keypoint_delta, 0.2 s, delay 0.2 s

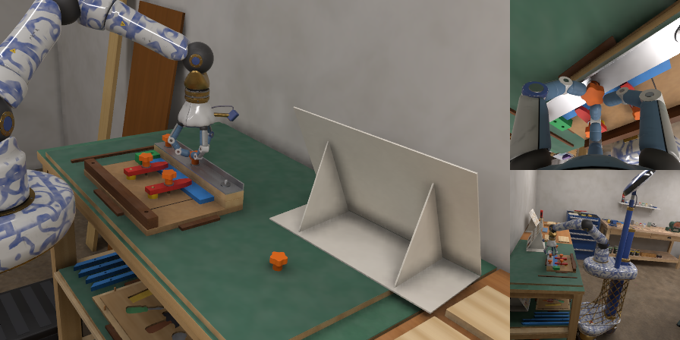R -113 503 1231, 1 100 0, -47 0 -89, 28, tips 0 -23 131, 7 19 127, -19 12 131. Base. Camera 593, 3 39 92, 100 -8 0

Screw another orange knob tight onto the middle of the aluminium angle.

R501501502502500504498500496t500498500i502502500m498502500 B500500500
